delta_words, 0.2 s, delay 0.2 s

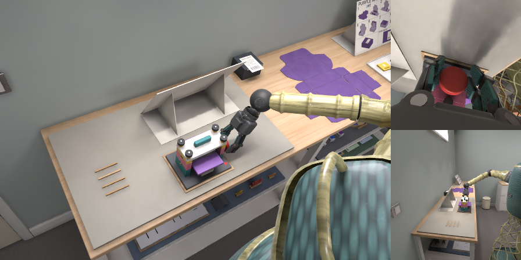R 229 1031 768, -43 87 -26, 51 0 -86, 57. Base. Camera 1097, 8 78 62, 100 -10 0

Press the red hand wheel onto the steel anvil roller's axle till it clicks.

R left 9 near 4 tipaway 0 close 10 B500500500
